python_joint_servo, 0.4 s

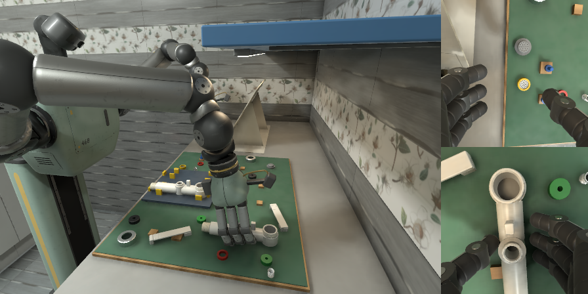R joints 123 31 -126 84 -65 18 -127, 669 -250 34, 26 -1 -97, -2 -100 1, 33, tips 0 -26 145, 23 25 146, 0 24 147, -23 27 146. L joints 144 47 -123 122 -66 22 -107, 501 207 106, 26 -13 -96, -3 -99 13, 60, tips 0 40 145, 23 -37 147, 0 -38 147, -23 -38 147. Torso joints 551. Base. Camera 711 -665 397, -19 91 -37, 98 20 -2
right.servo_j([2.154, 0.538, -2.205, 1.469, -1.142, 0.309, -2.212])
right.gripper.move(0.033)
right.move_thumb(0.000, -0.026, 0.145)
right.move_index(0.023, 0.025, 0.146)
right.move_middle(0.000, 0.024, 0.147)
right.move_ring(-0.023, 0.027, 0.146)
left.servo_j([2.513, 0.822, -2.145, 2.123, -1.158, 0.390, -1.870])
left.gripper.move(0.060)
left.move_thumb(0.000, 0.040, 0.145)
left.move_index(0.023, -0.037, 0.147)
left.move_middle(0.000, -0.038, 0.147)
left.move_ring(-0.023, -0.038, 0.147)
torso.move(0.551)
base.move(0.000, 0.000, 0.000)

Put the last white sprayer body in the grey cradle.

right.servo_j([2.148, 0.542, -2.202, 1.471, -1.136, 0.306, -2.201])
right.gripper.move(0.024)
right.move_thumb(0.000, -0.025, 0.145)
right.move_index(0.023, 0.020, 0.146)
right.move_middle(0.000, 0.019, 0.146)
right.move_ring(-0.023, 0.017, 0.147)
left.servo_j([2.512, 0.821, -2.145, 2.120, -1.158, 0.390, -1.872])
left.move_index(0.023, -0.038, 0.146)
left.move_middle(0.000, -0.038, 0.146)
left.move_ring(-0.023, -0.038, 0.146)
